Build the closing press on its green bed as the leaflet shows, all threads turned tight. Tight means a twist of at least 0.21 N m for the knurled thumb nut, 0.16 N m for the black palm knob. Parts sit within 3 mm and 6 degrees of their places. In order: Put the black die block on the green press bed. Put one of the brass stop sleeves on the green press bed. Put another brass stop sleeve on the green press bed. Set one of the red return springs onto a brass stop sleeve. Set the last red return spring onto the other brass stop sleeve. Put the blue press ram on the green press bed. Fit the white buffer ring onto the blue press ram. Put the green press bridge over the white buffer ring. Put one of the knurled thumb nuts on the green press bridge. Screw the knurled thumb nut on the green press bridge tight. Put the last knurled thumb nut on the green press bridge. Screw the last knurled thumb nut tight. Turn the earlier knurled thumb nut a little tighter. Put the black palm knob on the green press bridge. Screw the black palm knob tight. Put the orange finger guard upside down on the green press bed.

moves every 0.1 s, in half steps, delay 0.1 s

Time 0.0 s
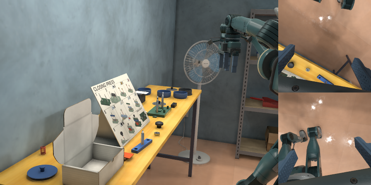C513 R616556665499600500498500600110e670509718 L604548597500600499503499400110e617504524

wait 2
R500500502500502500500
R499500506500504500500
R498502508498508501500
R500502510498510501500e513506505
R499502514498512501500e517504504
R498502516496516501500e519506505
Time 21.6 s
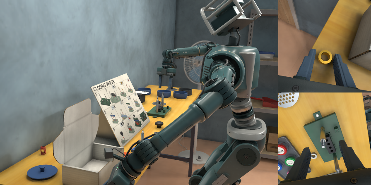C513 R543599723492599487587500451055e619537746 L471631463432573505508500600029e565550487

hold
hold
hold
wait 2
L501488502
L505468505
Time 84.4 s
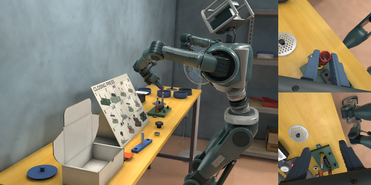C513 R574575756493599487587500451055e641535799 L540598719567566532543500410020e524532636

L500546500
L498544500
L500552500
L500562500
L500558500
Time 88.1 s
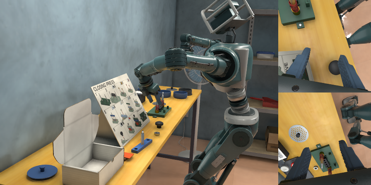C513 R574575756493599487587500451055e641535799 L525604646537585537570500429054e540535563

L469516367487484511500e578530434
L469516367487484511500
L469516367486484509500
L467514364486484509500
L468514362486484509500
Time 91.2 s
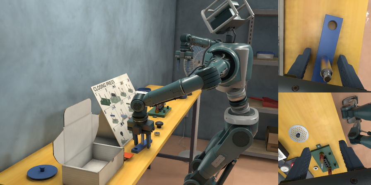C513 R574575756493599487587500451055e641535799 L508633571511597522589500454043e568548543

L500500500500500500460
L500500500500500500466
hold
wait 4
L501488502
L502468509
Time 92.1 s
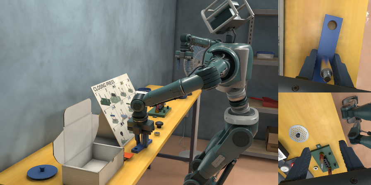C513 R574575756493599487587500451055e641535799 L508633571511597522589500454029e568548543

L509456537500498500500
L522458579
L531468610500496500500
L536472624
L537474628500496500500
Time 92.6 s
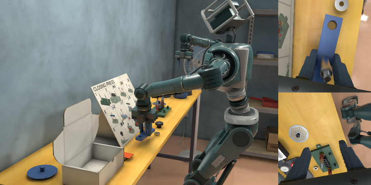C513 R574575756493599487587500451055e641535799 L513624588511597521590500456029e570548542

L536472630
L538472631502496499500
L536472630502496499500
L536474630
L536474630500496500500
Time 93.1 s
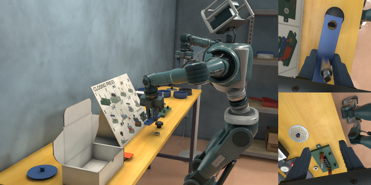C513 R574575756493599487587500451055e641535799 L522617622510597522591500458029e558544548

L536472630500494500500e414472574
L536472630e412468592
L538470631502496499500e418468601
L539472629502496499500e427470612
L537474628500496500500e436474620
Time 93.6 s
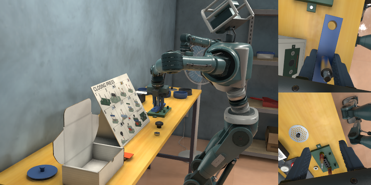C513 R574575756493599487587500451055e641534799 L531610656509597522592500462029e535537569

L536472630500496500500e447474633
L536472630502496500500e460478630
L536472630502496500500e474480634
L536472624500496500500e487482631
L533474619500496500500e497490623
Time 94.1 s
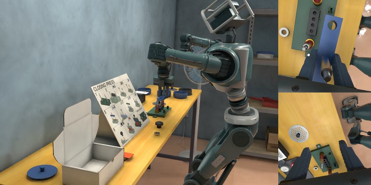C513 R574575756493599487587500451055e641535799 L540604690508597522594500465029e522531603

L527476601502496499500e506492602
L519484575
L510488544502498500500
L504494517
hold
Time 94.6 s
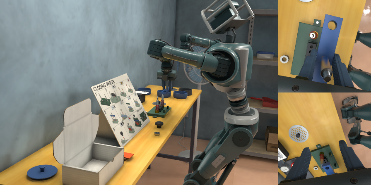C513 R574575756493599487587500451055e641535799 L546599710508597522594500467029e522529627

hold
L498500500
hold
L498500500
L498500500
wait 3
L481500493
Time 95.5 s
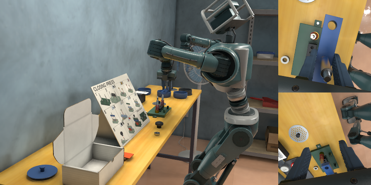C513 R574575756493599487587500451055e641535799 L545599710508597522594500467029e522529627

L462502487498500500500
L451508482
L455518481498500501500
L470534487
L489546495
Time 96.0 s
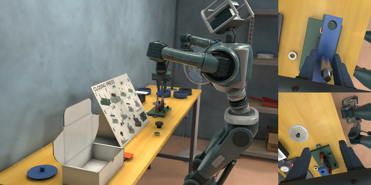C513 R574575756493599487587500451055e641535799 L536602706507598521594500467029e521532622

L498546501
L500538502
L502534500
L500544498
L500548498
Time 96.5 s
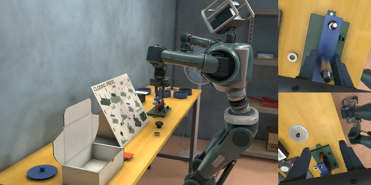C513 R574575756493599487587500451055e641535799 L535609706507597522594501467029e521536623

hold
L501532496
hold
L501526496
L501514496
L501498496
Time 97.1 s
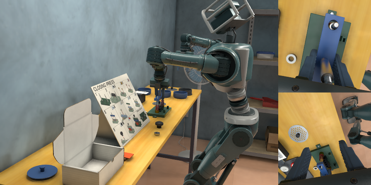C513 R574575756493599487587500451055e641535799 L535612706507597522594500467029e521537623

L501478496
L502454499
L502440500e505464497
L506444501e505466497
L524462510e506474510
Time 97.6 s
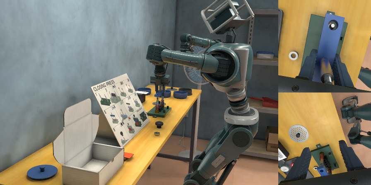C513 R574575756493599487587500451055e641535799 L535604706507598521594500467029e521533623

L545482517
L549494518
L538498513
L519500507
hold
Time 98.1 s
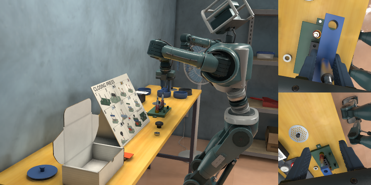C513 R574575756493599487587500451055e641535799 L544599709507598521594500467029e523529627

hold
L479500493
L460504486498500500500
L451512482
L459520484
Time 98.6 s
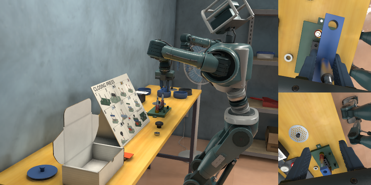C513 R574575756493599487587500451055e641535799 L540600708507598520594500467029e522530625

L476528490
L490534498
L500536500
L500534500
L500520500
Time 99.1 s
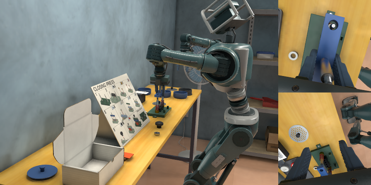C513 R574575756493599487587500451055e641535799 L535608706507598520594499467029e521534624

L500506500
hold
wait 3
L502496500
hold
hold
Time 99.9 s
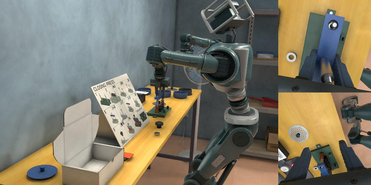C513 R574575756493599487587500451055e641535799 L535610706507598520594500467029e521536624

hold
L502500499
L502504499
L502506499
L500506500
L500506500
L500506500
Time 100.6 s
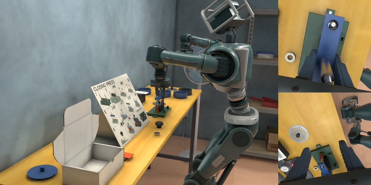C513 R574575756493599487587500451055e641535799 L536611706507598520594500467029e521536624

L500508500
L500508500
hold
hold
hold
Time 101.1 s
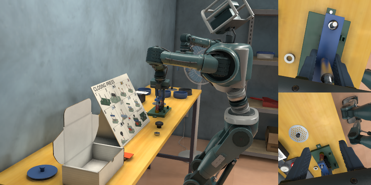C513 R574575756493599487587500451055e641535799 L536613706507598520594500467029e521537624

L500510500
L500520500
L500522500
L500518500
L500510500
hold
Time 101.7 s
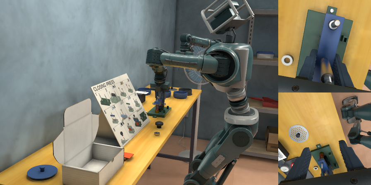C513 R574575756493599487587500451055e641535799 L536617706507598520594500467029e521540625

hold
L500500500500500500523
hold
hold
hold
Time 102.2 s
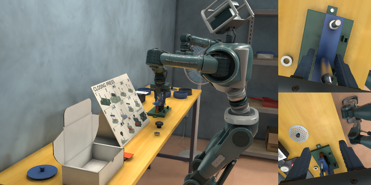C513 R574575756493599487587500451055e641535799 L536618706507598520594500467048e521540625

hold
hold
L500496500
L500476500
L500450500e502468492
L500416500e505450489
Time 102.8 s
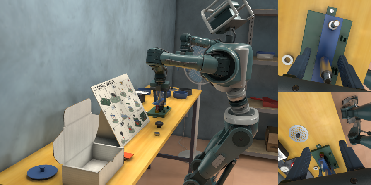C513 R574575756493599487587500451055e641535799 L536613706507598520594500467052e521537624

L500390500e508440485
L500374498
L500368498
L494368499498490500500
L486388499496476501500
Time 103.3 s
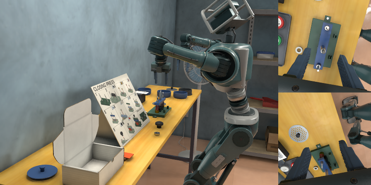C513 R574575756493599487587500451055e641535799 L535581706507598520595500469052e524521621

L467456498492446500500
L452534494488418499500e509482514
L444594493486406499500
L442618492486404499500
L447626491489404495500
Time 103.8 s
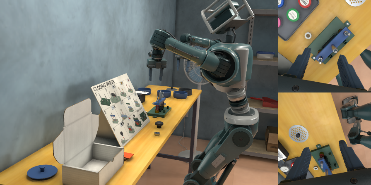C513 R574575756493599487587500451055e641535799 L525586704497599512596499528052e526517623

L449626492489406493500
L452620493492410492500
L456612493494416492500
L466586496495434495500
L478558497497456495500
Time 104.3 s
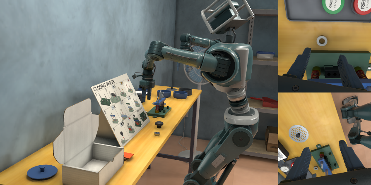C513 R574575756493599487587500451055e641535799 L513617702499600501547500589052e523531633

L490528500499478498500
hold
L500500500
hold
L500502500
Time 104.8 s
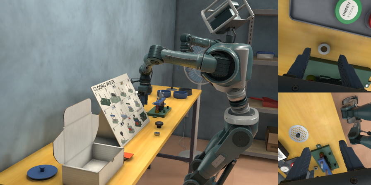C513 R574575756493599487587500451055e641535799 L511622702500600500533500594052e523536635

L502512499
L504526499
L504538499
L504542499
L503540497
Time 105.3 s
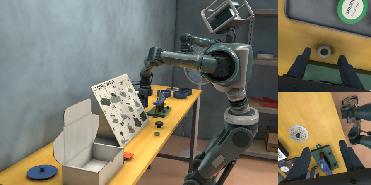C513 R574575756493599487587500451055e641535799 L512628702500600500534500594052e523539636

L500530498
L500516500
hold
hold
L500500500
L500500500500500500460
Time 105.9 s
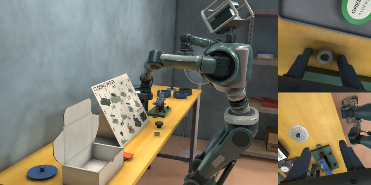C513 R574575756493599487587500451055e641535799 L512633701500600500534500594052e523543637

L500500500500500500460
L500500500500500500460
L500500500500500500460
L500500500500500500467
hold
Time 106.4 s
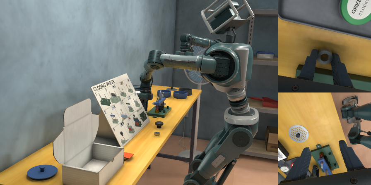C513 R574575756493599487587500451055e641535799 L512633701500600500534500594027e523543637

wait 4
L500496500
L502480500500502500500
L504456499500510500500e500466492
L517428498500536500500
L530406497500564500500
